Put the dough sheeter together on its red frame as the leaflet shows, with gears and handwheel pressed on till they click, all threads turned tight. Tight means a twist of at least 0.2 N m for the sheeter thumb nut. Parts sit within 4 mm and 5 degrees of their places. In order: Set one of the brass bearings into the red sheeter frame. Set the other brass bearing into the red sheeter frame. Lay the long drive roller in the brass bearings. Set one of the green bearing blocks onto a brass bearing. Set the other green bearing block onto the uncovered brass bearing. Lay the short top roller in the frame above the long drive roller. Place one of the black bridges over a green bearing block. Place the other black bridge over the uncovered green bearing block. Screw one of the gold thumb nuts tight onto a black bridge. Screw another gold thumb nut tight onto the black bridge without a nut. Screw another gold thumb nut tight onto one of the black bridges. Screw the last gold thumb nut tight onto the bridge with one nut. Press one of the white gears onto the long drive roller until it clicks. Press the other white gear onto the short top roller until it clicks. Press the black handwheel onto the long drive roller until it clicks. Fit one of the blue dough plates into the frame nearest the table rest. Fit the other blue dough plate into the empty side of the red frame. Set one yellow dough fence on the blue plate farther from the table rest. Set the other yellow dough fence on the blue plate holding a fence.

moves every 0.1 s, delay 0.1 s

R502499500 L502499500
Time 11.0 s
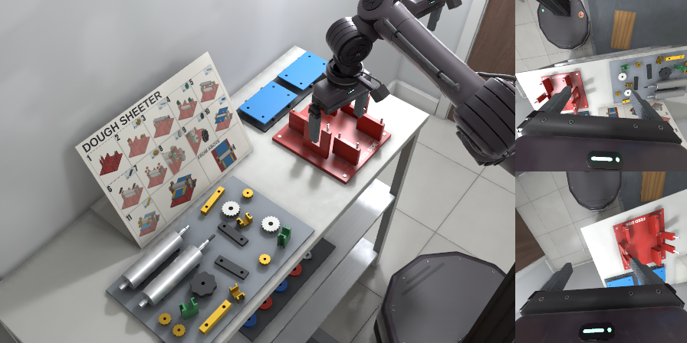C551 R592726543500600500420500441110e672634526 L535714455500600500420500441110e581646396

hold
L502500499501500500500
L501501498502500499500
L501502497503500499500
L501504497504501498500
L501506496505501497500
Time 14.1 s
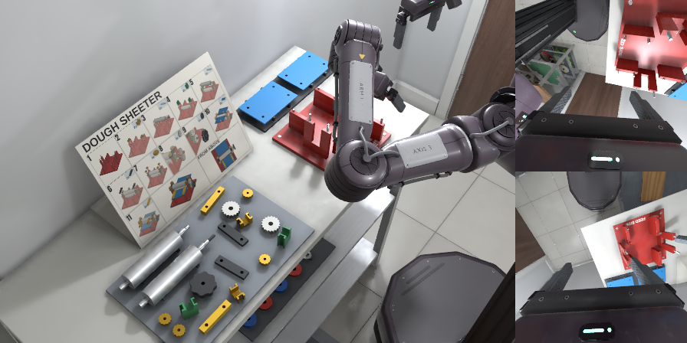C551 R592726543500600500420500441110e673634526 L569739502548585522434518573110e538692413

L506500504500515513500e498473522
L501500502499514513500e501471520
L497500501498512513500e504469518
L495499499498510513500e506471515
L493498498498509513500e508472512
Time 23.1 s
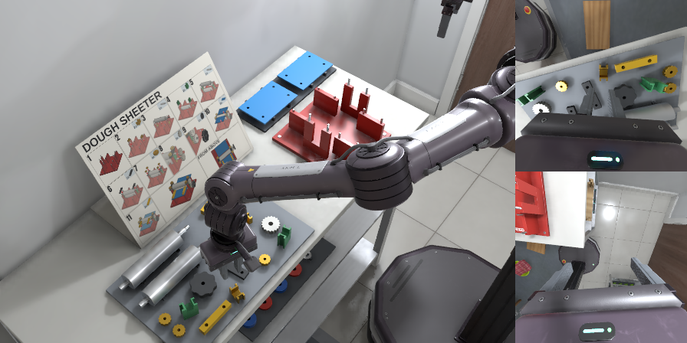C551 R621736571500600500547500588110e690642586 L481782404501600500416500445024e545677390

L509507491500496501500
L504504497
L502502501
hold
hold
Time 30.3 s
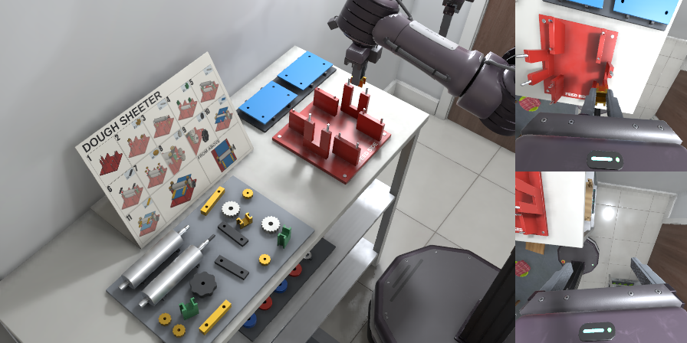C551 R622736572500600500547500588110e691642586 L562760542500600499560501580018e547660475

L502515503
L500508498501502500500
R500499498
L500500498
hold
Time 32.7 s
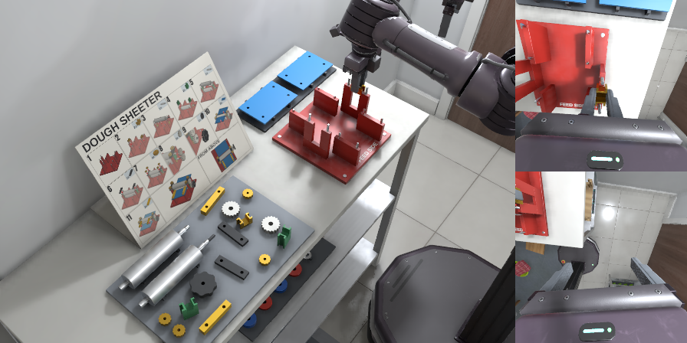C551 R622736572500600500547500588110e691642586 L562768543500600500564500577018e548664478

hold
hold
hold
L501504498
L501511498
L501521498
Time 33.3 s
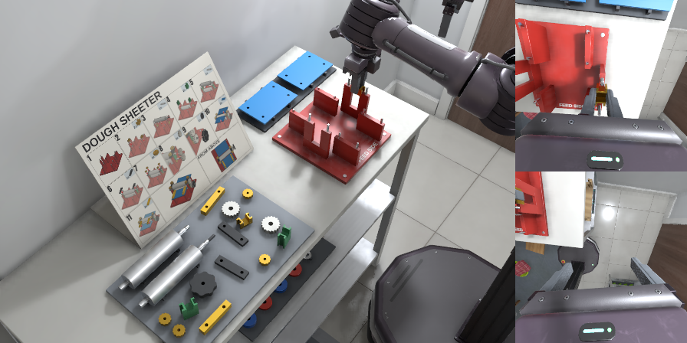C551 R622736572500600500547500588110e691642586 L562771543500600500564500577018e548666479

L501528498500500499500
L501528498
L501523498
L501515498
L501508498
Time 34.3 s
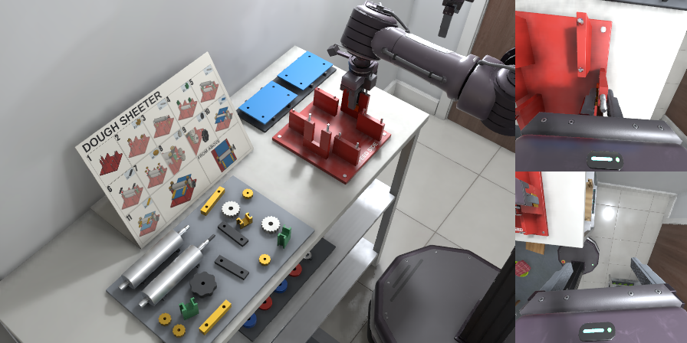C551 R622736572500600500547500588110e691642586 L562784543500600500564500577018e550674481

hold
hold
hold
L499494498
L499488498
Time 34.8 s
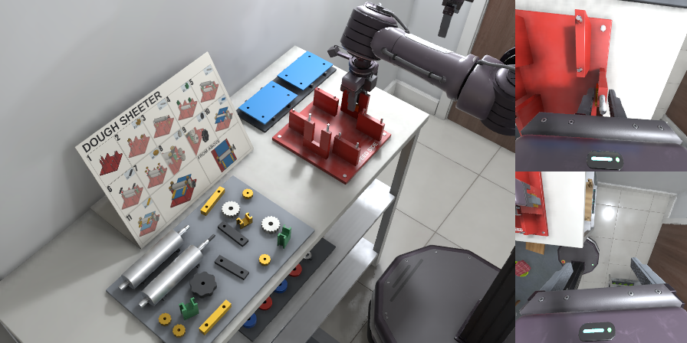C551 R622736572500600500547500588110e691642586 L562784543500600500564500577026e550674481

L500480498
L501472499
L500468499
L499467497500499500500
L495468488500497500500e494480488
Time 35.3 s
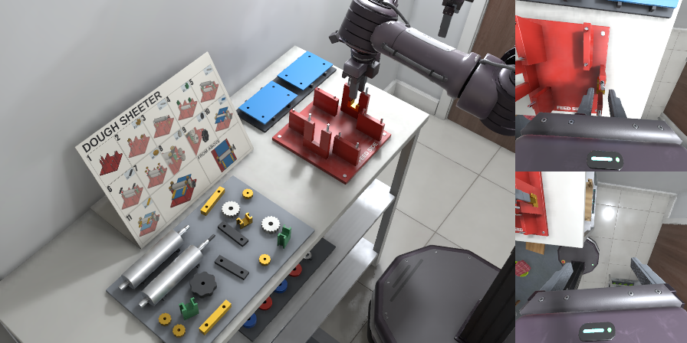C551 R622736572500600500547500588110e691642586 L562769543500600500564500577026e548666478

L488470477500495500500e489480479
L481476466500492500500e483483467
L477481458500490499500
L476486454500490499500
L476489454500490500500
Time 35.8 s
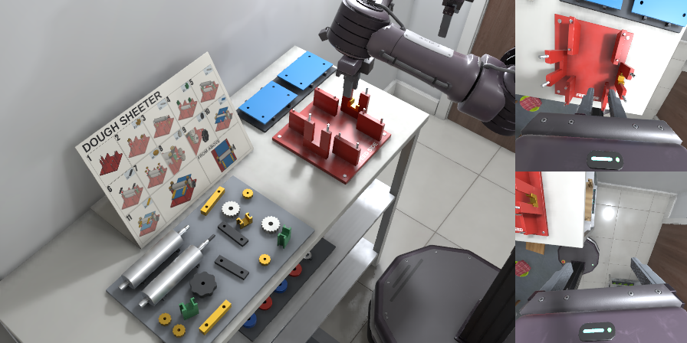C551 R622736572500600500547500588110e691642586 L552757525501600501551499586026e538657458

L475491455499490500500
L475492454499490500500
L475494454500490500500e495497455
L475495454500490500500
L475495454500490500500
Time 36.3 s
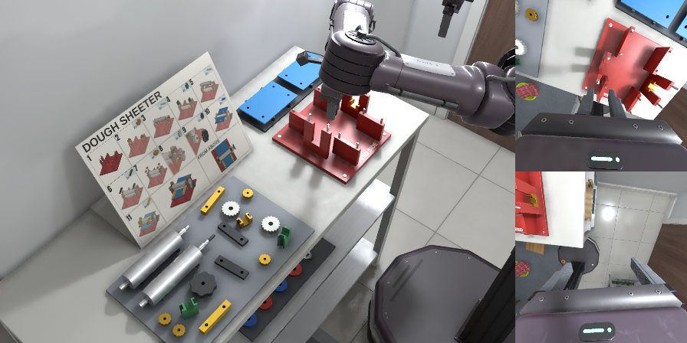C551 R622736572500600500547500588110e691642586 L538753500500600501534499594026e534656431

L475497453499490500500
L475498454499490500500
L475498455500490500500
L476499457500491500500e510505463
L479501460499491501500
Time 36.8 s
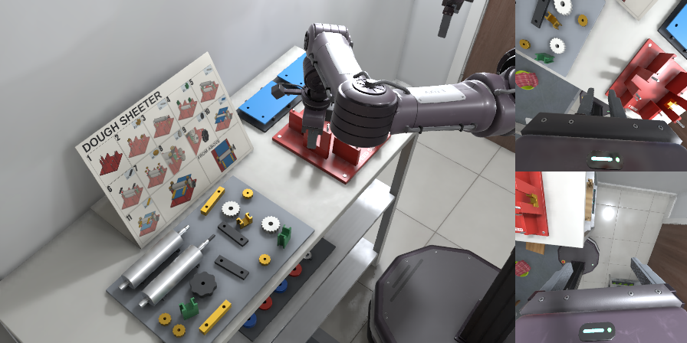C551 R622736571500600500547500588110e691642586 L524752475501600501516499599026e538660406

L483501469499493501500
L488502477500495500500
L493502485
L497501492
L499499497
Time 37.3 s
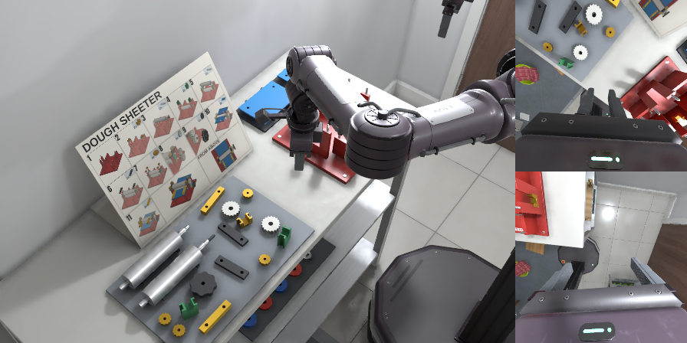C551 R622735571500600500547500588110e691642586 L518754464501600501508499600026e542663397

hold
hold
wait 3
L502499501
L503499501
hold
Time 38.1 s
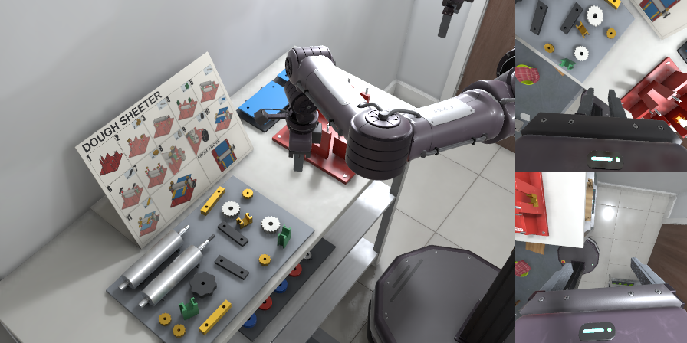C551 R622736571500600500547500588110e691642586 L518753464500600501508499600026e542663398

hold
L501500500
B504507500
B510520500
L498500499500499500500 B517534500
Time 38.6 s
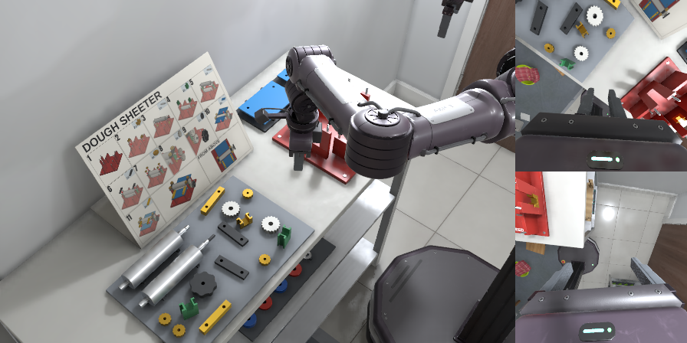C551 R620736571499600500547500588110e687642584 L516753464500600500508500600026e538663396

L494503496 B522543500
B525547500
B523544500
B518535500
B511522500
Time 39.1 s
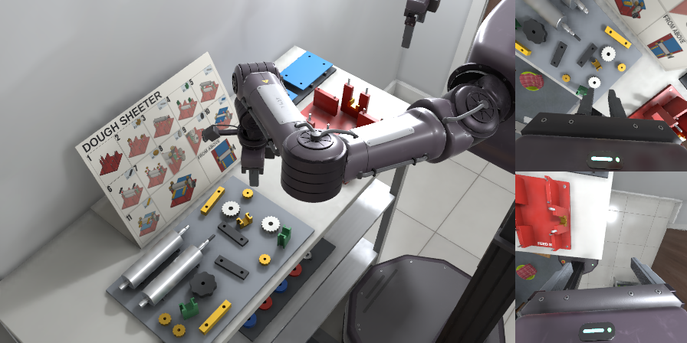C551 R592736559501600501547499588110e663642574 L488755452501600501507499600026e514663386

hold
hold
hold
hold
hold
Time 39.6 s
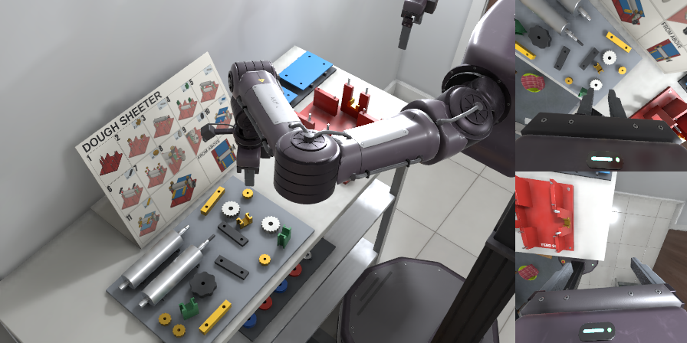C551 R594736560500600500547500588110e662642574 L490753453500600500507500600026e512663385

hold
hold
hold
hold
hold
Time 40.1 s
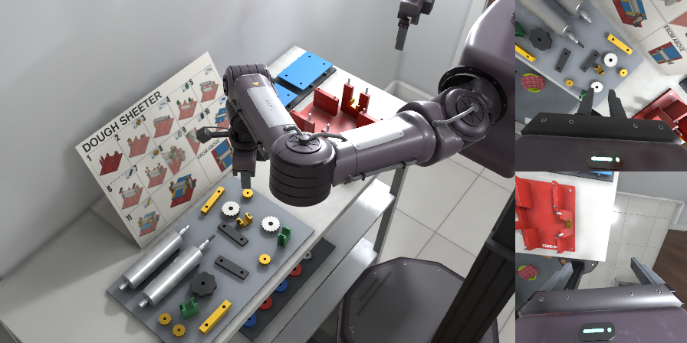C551 R592735559500600500547500588110e661642573 L488754452500600500507500600026e512663385

R502501504500501500500 L501503500500498500500
R503502508500503500500 L499509499500495500500
R505503516500506500500 L498518499500489500500
R508505524500510500500 L498526498500483500500
R510506532500513500500 L497534498500477500500
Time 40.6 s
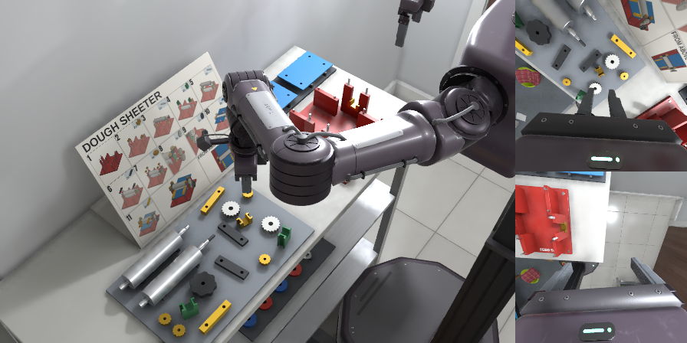C551 R594737566500600500555500584110e664645574 L487761451501600500491500600026e511665387

R511506537500515500500 L496539499500473500500e493517511
R512507538500517500500 L496541499500472501500e494522508
R511508537501517500500e507515504 L497538498500473501500e495520509
R511509535501516500500e504513504 L499530498500479500500
R510510533500515500500 L500522499501485500500
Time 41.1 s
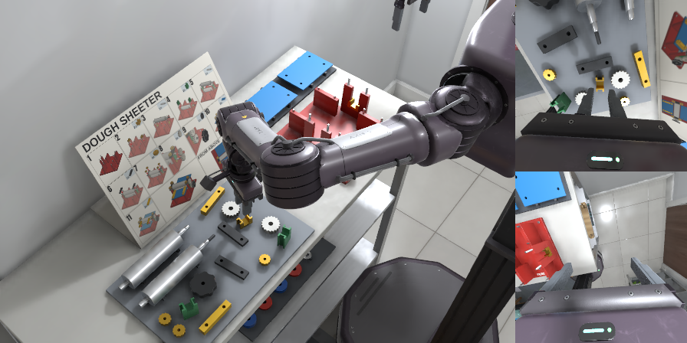C551 R600742586500600500578500563110e670652575 L485782451500600500446500584026e508674391

R508510526500512500500 L501514499501492501500
R506509518501508500500 L501506499
R504505510501505500500e497508503 L501502499500500500500
R503502505e498509503
Re498502501
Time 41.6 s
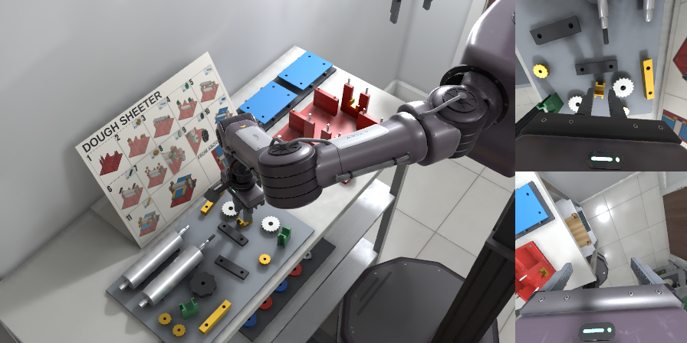C551 R602746596501600500586500551110e670656577 L485786451500600501439500580026e508676392

R501500500
hold
hold
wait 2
R500499498
hold
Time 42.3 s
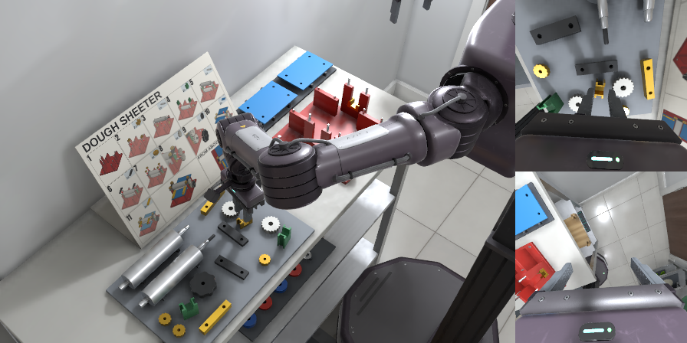C551 R602746596501600500586499551110e670656576 L485786451500600501440500580026e508676392

hold
hold
L501503499500501500500
L502508498500503500500
L502513498499503500500
L502514498499502500500
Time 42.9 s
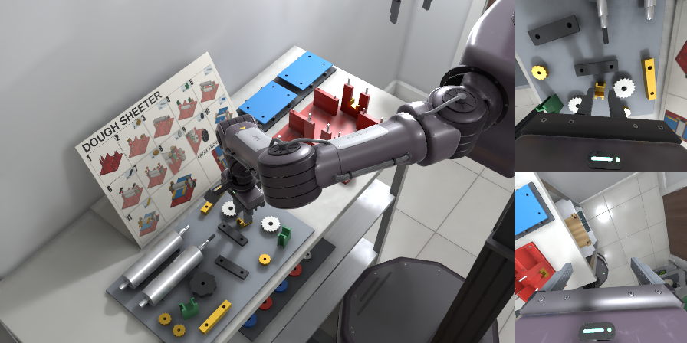C551 R602746596501600500586499552110e670656576 L485789450500600500442500581026e508677394

L502511499
L501506499
R501499499 L501502499
hold
L501500500
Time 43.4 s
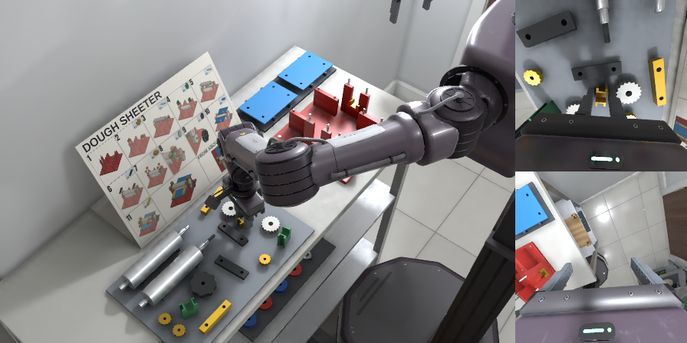C551 R602746596501600500586499551110e670656576 L486793450500600499443501582026e507679395

hold
hold
hold
L500499499501500501474
L500498500
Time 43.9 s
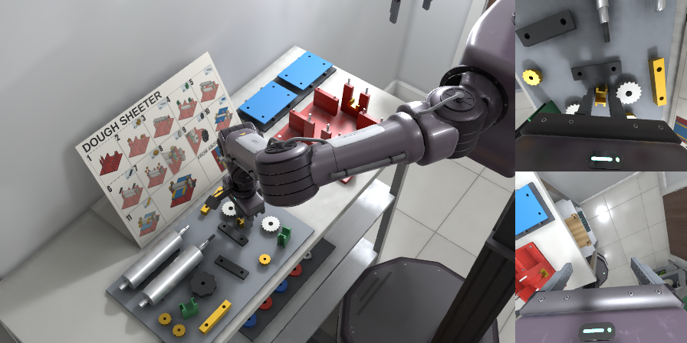C551 R602746596501600500586499552110e670656576 L486793450500600500443500582026e507679395

hold
hold
hold
hold
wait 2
L501495499500501500500
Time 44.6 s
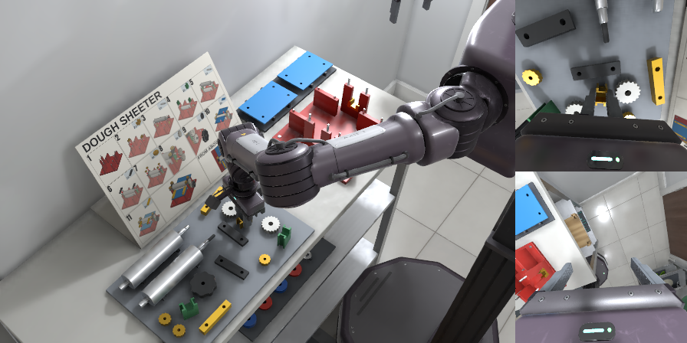C551 R602746596501600500586499552110e670656576 L486793450500600500443499582019e507679394

L502490500500502500500
L504481504500505500500
L508473508500510500500
L515469516500515500500e498487504
L521469523500519500500e496486512
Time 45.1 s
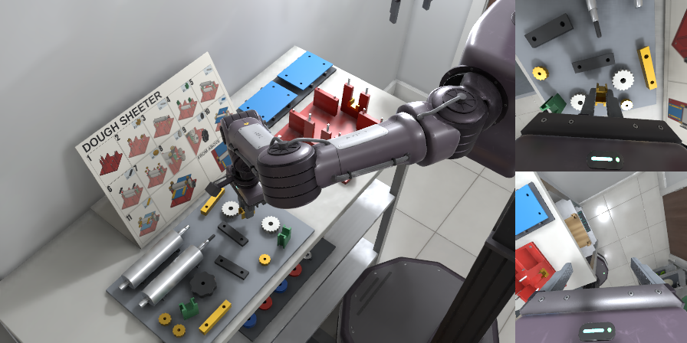C551 R602746595501600500586499552110e670655577 L489782454500600501456499590019e508674393

Re498502501 L525472529500522500500
L528477532500522500500
L529480533500522500500e493491529
L529481535500522499500e493488535
L530484535500521499500
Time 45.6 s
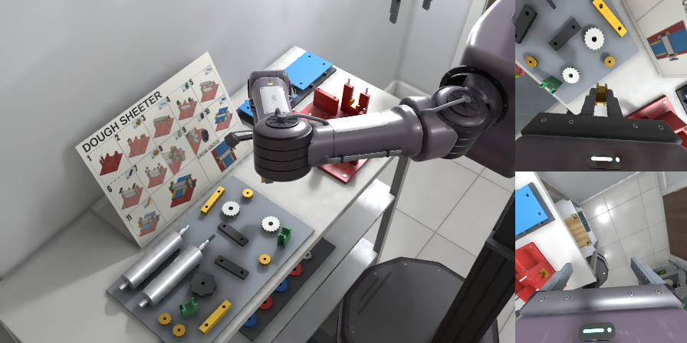C551 R602746596501600500586499552110e670657577 L503770472500600500496500600019e504669405

L531486535500521500500
L532488535500522500500
L531489535500522500500
L531490536501522500500
L531492536501521500500e505493544
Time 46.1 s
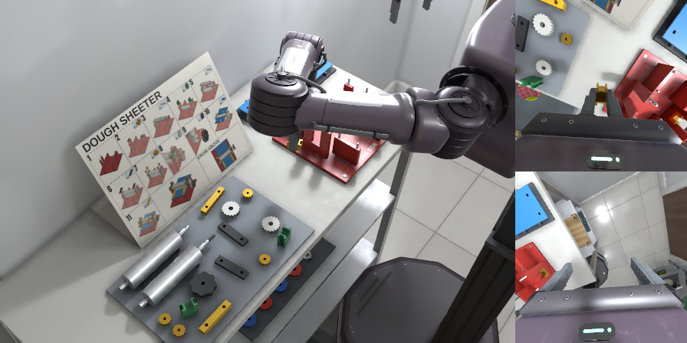C551 R602746596501600500586499552110e670657576 L520763493500600500537500593019e504665426

L529495533500520500500e507495543
L527498531500519500500e509498540
L521502524501514499500e509501531
L514504516501509499500
L507505506501505500500
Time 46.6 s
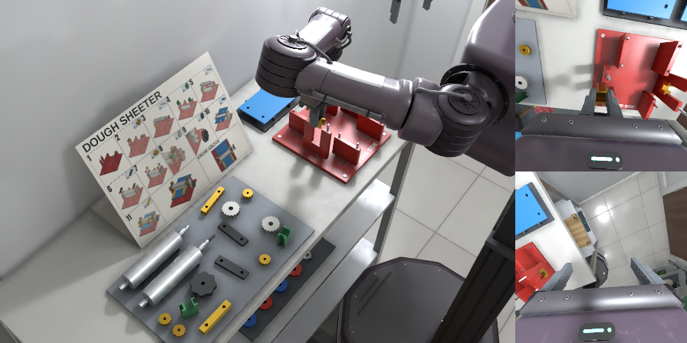C551 R602746596501600500586500551110e670656577 L533764508501600500563499578019e508664445

L502505500
L500503498
hold
hold
hold
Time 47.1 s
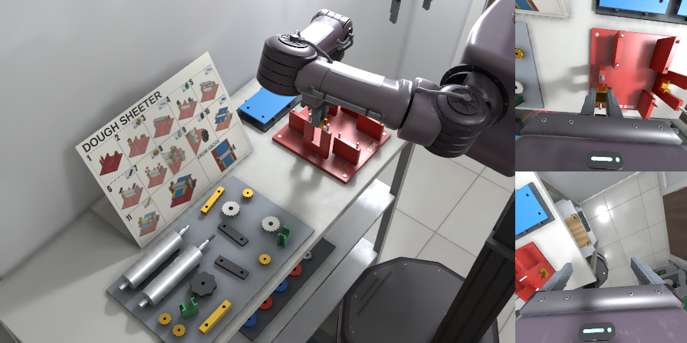C551 R602746596501600500586500552110e670656577 L533765508500600501564499577019e508665446

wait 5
L500499498
hold
hold
hold
L499501499499500500500
L499503499
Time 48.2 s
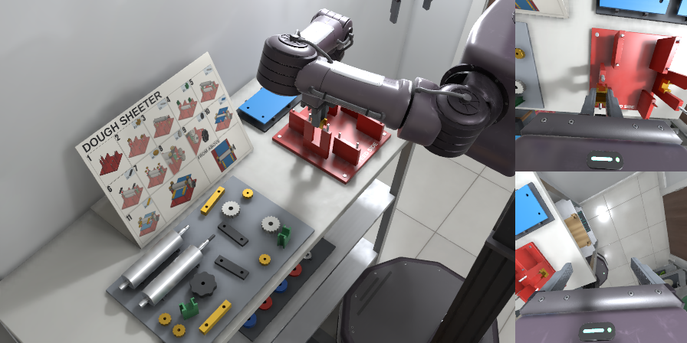C551 R602746596501600500586500552110e670656577 L533765508500600501564499577019e508665446

L499504499
L500503499
L500503498
L500503498500500501500
hold
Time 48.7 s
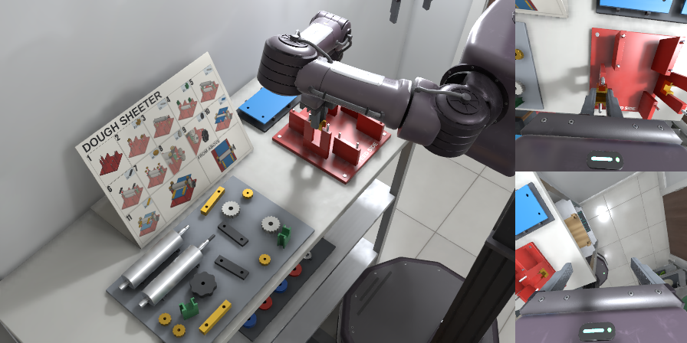C551 R602746596501600500586500552110e670656577 L533767509500600500564500577019e508666447

L500500498
hold
hold
L500504498
L500510498
L500520498
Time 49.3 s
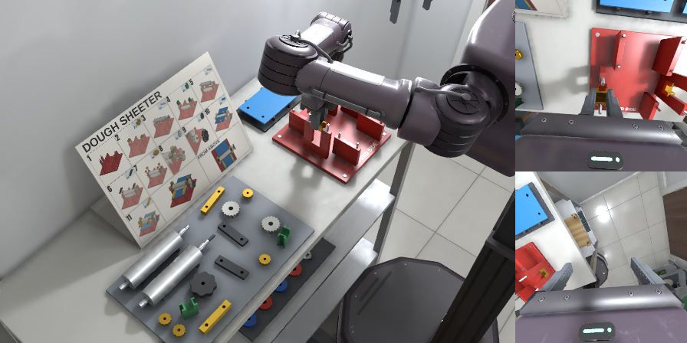C551 R602746596501600500586500551110e670656577 L533769509500600500564500577019e508667447

L500528498
L500528498
L500523498
L500515498
L500508498
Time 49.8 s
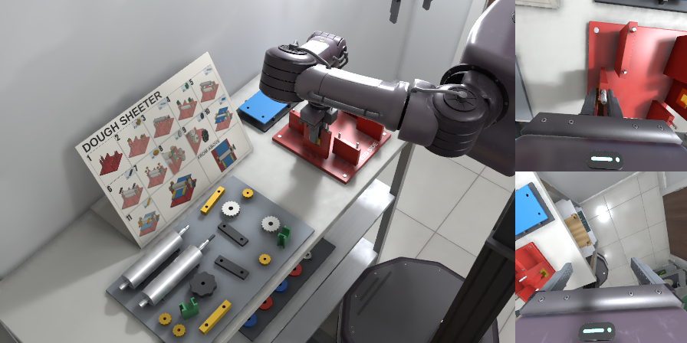C551 R602746596501600500586500552110e670656577 L533782509500600500564500577019e509675450

L500503498
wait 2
L499500499500500500537
hold
R500499498 L500500498
hold
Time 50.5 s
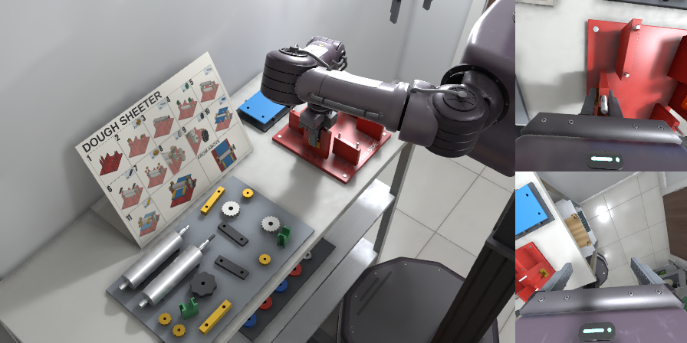C551 R602746596501600500586500551110e670656577 L533784509500600500564500577019e509676450

hold
hold
hold
hold
L500498499
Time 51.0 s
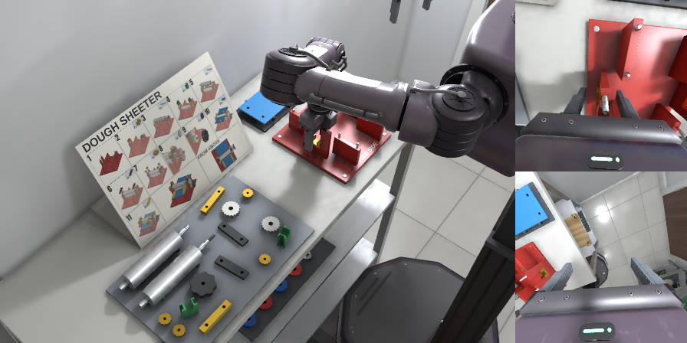C551 R602746596501600500586500552110e670656577 L533784508500600500564500577056e509676450

L500494499
L500488499
L500479499
L501471499
L500468498e500480497
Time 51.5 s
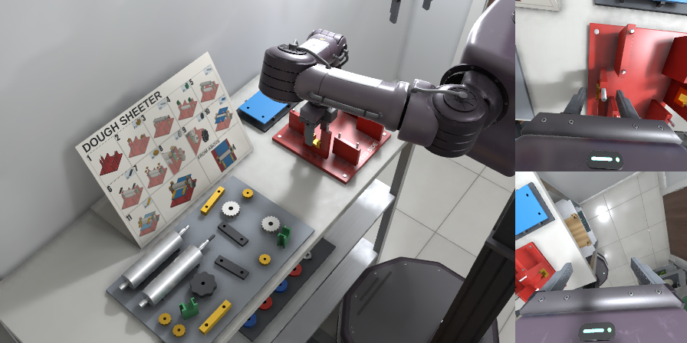C551 R602746596501600500586500552110e670656577 L533776509500600500564500577056e508671448

L499467496
L491468488500495500500
L482471478500490500500
L472478469500487500500
L467486462500484499500
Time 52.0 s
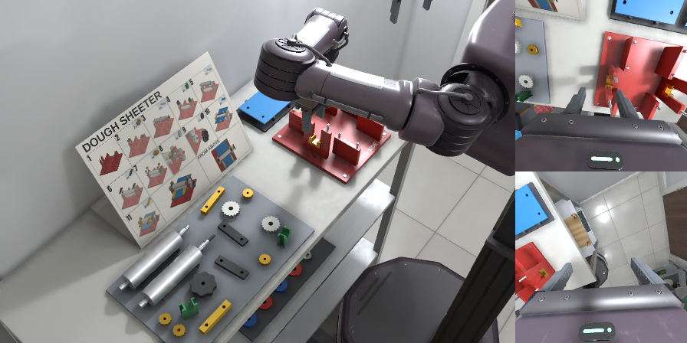C551 R602746596501600500586500551110e670656577 L525760501499600500554500584056e505662435

L465493459500483499500
L464496458500483500500e498499456
L465498459500483500500
L465499460500483500500
L465502460499483501500
